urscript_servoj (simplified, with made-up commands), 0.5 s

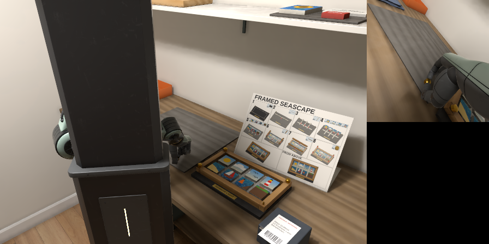R joints 66 -32 118 29 -61 -53, 264 -166 36, 0 0 -100, 93 -37 0, 4, tips 23 38 128, 24 71 130, 8 52 81, -13 49 72. Torso joints 776. Base. Camera -776 -137 782, 88 -5 -47, -7 -100 -3
servoj([1.1449, -0.5634, 2.0659, 0.5000, -1.0602, -0.9202])
rq_move(247)
set_thumb([0.023, 0.038, 0.128])
set_index([0.024, 0.071, 0.130])
set_middle([0.008, 0.052, 0.081])
set_ring([-0.013, 0.049, 0.072])
set_torso([0.776])
set_base([0.000, 0.000, 0.0000])

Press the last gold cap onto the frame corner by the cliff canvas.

servoj([1.5042, -0.5067, 2.1161, 0.5533, -1.2769, -1.0770])
rq_move(255)
set_thumb([0.023, 0.043, 0.126])
set_index([0.025, 0.065, 0.128])
set_middle([0.008, 0.053, 0.077])
set_ring([-0.013, 0.050, 0.068])
set_base([0.000, 0.000, -0.0004])
